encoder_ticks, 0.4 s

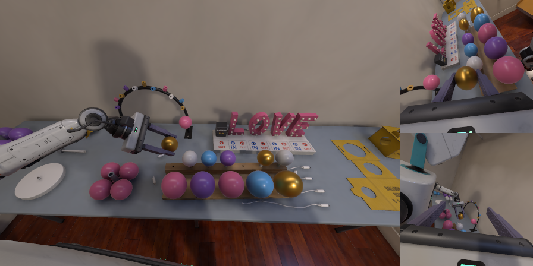R joints 7 41 64 142 -43 85 -20, 241 -209 510, 40 92 -7, 90 -37 25, 128. L joints 36 66 -42 113 -84 54 -61, 469 176 189, 30 -67 -68, -94 -10 -32, 61. Torso joints 387. Base. Head 9 45. Camera 150 13 598, 70 11 -71, 16 -99 0
2127,2518,2774,3666,1555,3012,1821,128,2454,2796,1573,3339,1092,2658,1352,61,387,0,0,2048,2150,2561

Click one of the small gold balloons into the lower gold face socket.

2127,2518,2774,3666,1555,3012,1821,128,2526,2761,1573,3327,1050,2725,1231,55,387,0,0,2048,2150,2561
